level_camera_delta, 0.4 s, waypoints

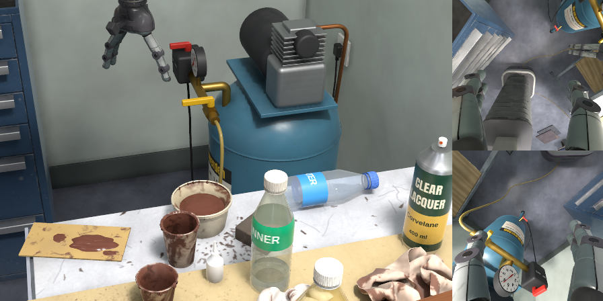R -189 680 1378, 0 100 -1, -89 0 46, 126, tips 0 -75 146, 12 74 147, -12 74 147. L -431 448 1462, 0 100 0, 87 0 -49, 126, tips 0 75 145, 12 -74 147, -12 -74 147. Camera 1559, 1 54 84, 100 -1 0

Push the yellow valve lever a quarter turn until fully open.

R530565541501498500500t500500500i500500500m500500500 L500502500500500500500
